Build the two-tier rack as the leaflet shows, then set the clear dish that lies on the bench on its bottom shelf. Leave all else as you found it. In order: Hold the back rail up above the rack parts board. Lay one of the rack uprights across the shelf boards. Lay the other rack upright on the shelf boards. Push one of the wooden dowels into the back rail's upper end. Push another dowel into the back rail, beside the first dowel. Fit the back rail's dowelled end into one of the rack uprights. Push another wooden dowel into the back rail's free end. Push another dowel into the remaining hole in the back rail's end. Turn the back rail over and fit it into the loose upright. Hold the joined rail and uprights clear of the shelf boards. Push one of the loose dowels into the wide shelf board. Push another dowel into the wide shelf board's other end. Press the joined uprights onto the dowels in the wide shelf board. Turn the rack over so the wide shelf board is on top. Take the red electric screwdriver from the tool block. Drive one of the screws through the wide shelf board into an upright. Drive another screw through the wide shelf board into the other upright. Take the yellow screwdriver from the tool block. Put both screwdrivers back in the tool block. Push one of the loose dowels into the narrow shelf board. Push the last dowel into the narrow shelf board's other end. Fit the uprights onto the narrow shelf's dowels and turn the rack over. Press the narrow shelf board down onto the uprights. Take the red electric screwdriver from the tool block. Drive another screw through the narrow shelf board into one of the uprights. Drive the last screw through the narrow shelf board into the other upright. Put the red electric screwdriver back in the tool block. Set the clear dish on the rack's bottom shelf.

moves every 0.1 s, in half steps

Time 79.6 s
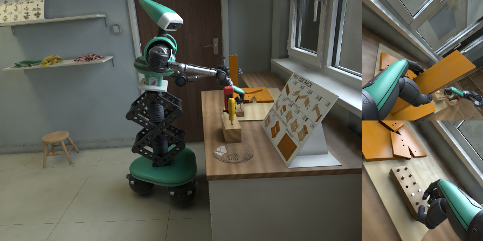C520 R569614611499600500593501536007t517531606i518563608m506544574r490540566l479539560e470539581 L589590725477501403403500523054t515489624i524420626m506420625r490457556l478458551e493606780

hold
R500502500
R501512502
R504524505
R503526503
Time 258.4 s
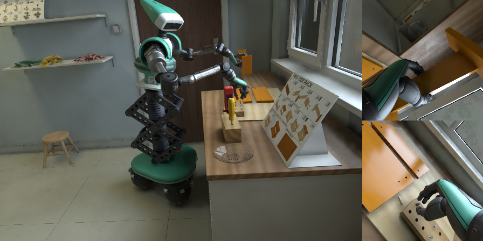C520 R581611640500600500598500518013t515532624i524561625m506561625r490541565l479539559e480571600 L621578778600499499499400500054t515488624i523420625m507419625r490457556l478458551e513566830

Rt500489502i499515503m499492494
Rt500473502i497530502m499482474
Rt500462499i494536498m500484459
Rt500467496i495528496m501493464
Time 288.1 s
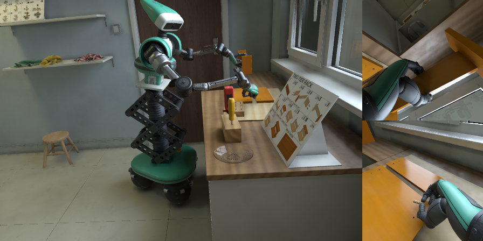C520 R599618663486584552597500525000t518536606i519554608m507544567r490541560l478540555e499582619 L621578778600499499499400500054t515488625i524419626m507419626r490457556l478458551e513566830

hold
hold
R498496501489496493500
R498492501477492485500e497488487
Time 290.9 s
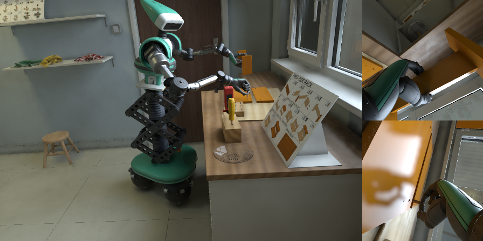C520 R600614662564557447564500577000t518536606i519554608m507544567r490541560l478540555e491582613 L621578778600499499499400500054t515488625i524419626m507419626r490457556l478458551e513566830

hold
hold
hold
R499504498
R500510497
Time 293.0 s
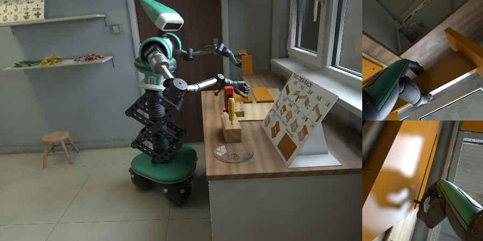C520 R600618662565555447563500578000t518536606i519554608m507544565r490542558l478541553e490583613 L621578778600499499499400500054t515488625i524419626m507419626r490457556l478458551e513566830

R500502500m500501498
R498504501
R498506501
R498508501t501506497i501494496r500500499
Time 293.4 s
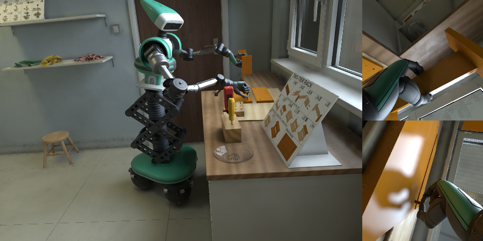C520 R600618662565554447563500578000t518536606i519553608m507545563r490543557l478542551e490584614 L621578778600499499499400500054t515488625i524419626m507419626r490457556l478458551e513566830

Rt501508496i501493495
Rt502509496i502492495
R497502500t502510495i502491494
Rt502511494i502490493
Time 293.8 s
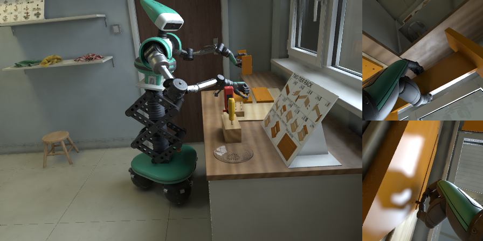C520 R600619662565554447563500578000t518536607i520553608m507545563r490543556l478542551e490584614 L621578778600499499499400500054t515488625i524419626m507419626r490457556l478458551e513566830

Rt501512493i501489492
hold
R500504500t502512493
R500506500
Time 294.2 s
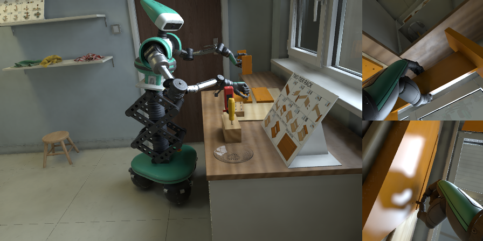C520 R600619662565555447563500578000t517536607i519554608m507545563r490543556l478542551e490584614 L621578778600499499499400500054t515488625i524419626m507419626r490457556l478458551e513566830

R499510498498500501500
R499512498
hold
hold
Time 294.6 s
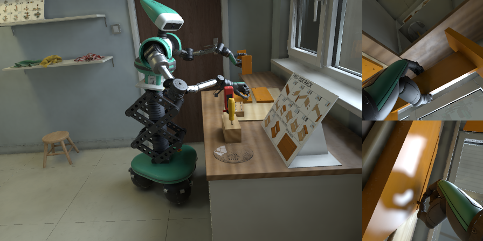C520 R600620662565554447563501578000t517536606i519554608m507545563r490543556l478542551e490584614 L621578778600499499499400500054t515488625i524419626m507419626r490457556l478458551e513566830

hold
hold
R500506497t504515492i503486491
Rt503515492i503487491m500500501 Lt504471494i498518497
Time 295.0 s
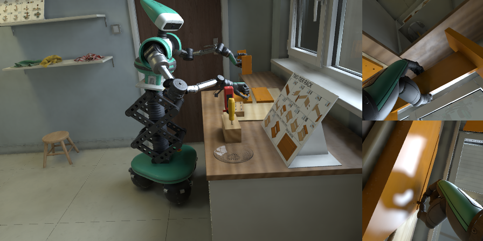C520 R600620662565554447563501578000t517536606i519554608m507545563r490543556l478542551e490584614 L621578778600499499499400500054t515488625i524419626m507419626r490457556l478458551e513566830

Rt501505498i501495498m500500501
Rt500499500i500501500m500500499
Rt500498500m500500499
Rt500497500i500502500 Lt500471494i499518497
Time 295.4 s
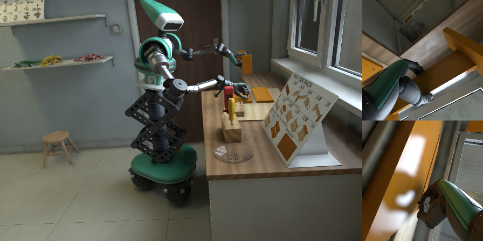C520 R600621662565555447563501578000t517535606i519554608m507545562r490543556l478542551e490584614 L621578778600500499500400500054t517488625i523419626m506419626r490457556l478458551e513566830

R502498499502500499500t500497500i500503500
Rt500495500i499508500m500499502r500499501l500499501
Rt500497500m500499506r500499502l500500503
Rt500499500r500498506l500499504
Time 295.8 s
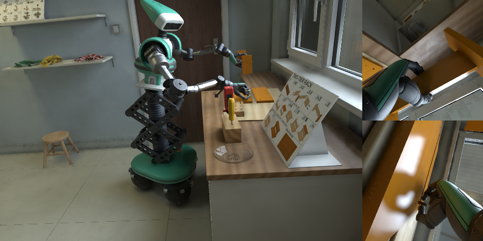C520 R600621661565555447563501578007t517531606i518561608m507544565r490542557l478541552e490584614 L621578778600499499499400500054t516488624i523419626m506419626r490457556l478458551e513566830

Rm500500506r500499504l501497504
R497498500m499500506l501498504
R494494502r500500502l501499504
R492490506
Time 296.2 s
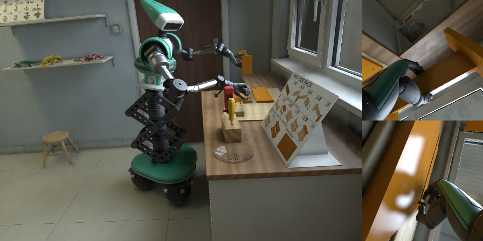C520 R600620662565555447563500578007t517531606i518563608m506544573r490541562l478539558e489584614 L621578778600499499499400500054t516488624i523419626m506419626r490457556l478458551e513566830

R491484508m500500502r500500502
R489478509r500500502e502490493
R486474508r500500502
R486478508r500500502
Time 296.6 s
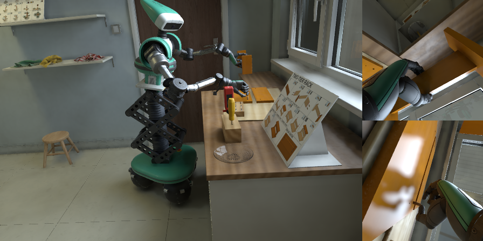C520 R598616664565555447563500578007t517531606i518563608m506544574r490541565l479539559e490583613 L621578778600499499499400500054t516488624i523419626m506419626r490457556l478458551e513566830

R491486508
R497494503
Lt500471494
hold
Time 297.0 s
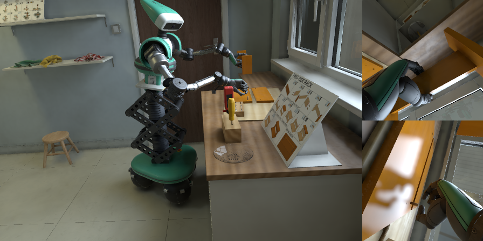C520 R597615664565555447563501578007t517531606i518563608m506544574r490541566l479539559e490583612 L621578778600500499499400500054t516488624i523419626m506419626r490457556l478458551e513566830

R496496498
R485482491500496500500
R474470480500492500500
R465472454500484500500
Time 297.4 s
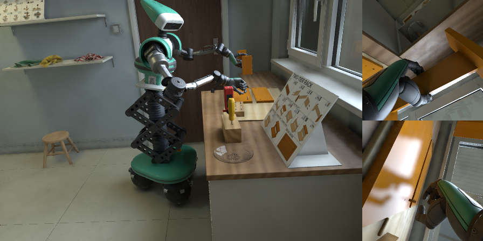C520 R594611662566555449561501579007t517531606i518563608m506544574r490541566l479539559e487580609 L621578778600499499499400500054t514488624i523419625m507419626r490457556l478458551e513566830

R460484432500478500500
R460492422500476500500
R461496423500476500500
R464496429500478500500
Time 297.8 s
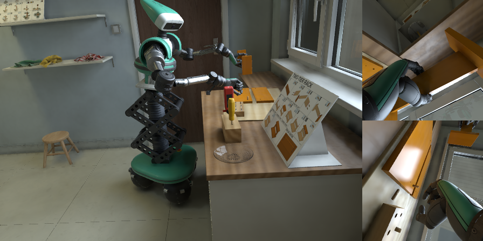C520 R586609648574554460547501588007t517531606i518563608m506544574r490541566l479539559e473566596 L621578777600499499499400500054t514488624i523419625m507419626r490457556l478458551e513566830

R469498435500480500500
R473500444500484500500
R477504452500486500500
R484512467
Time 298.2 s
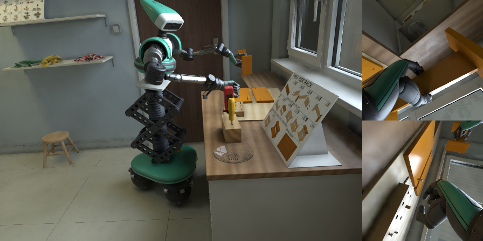C520 R580609637579554470535501594007t517531606i518563608m506544574r490541566l479539559e464554591 L621578778600499499499400500054t514488624i523419625m507419626r490457556l478458551e513566830

R491520482501496502500
R495516494501498502500
Lt503471494i499517497
hold
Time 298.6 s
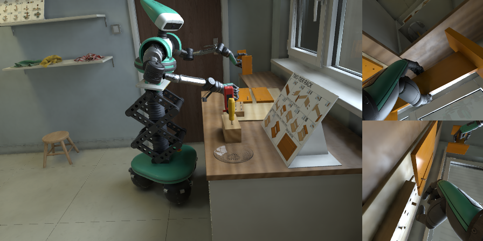C520 R579612634579555472533500594007t517531606i518563608m506544574r490541566l479539559e463553591 L621578778600500499500400500054t514488624i523419625m507419626r490457556l478458551e513566830

hold
R507510497
R515520493
R515522493
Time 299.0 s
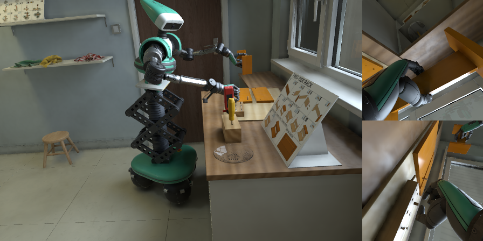C520 R580614634579555472533500594007t517531606i518563608m506544574r490541566l479539559e465555591 L621578778600499499499400500054t515488624i524419625m507419626r490457556l478458551e513566830

R512516496
R507512497
R506508498
hold
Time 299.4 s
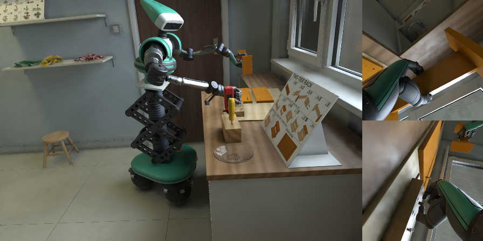C520 R583618633579555472533501594007t517531606i518563608m506544574r490541566l479539559e467557592 L621578778600499499499400500054t515488624i524419625m507419626r490457556l478458551e513566830

R502500499
hold
Rt500505500i500495500
hold
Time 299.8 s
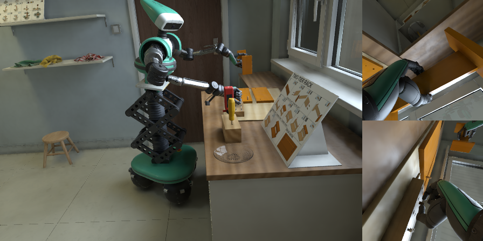C520 R583618633579555472533500594004t517534606i518561608m506544574r490541566l479539559e467557592 L621578778600499499499400500054t515488624i524419625m507419626r490457556l478458551e513566830

Ri501495500
Ri501494499
hold
Rt500501500i500495500
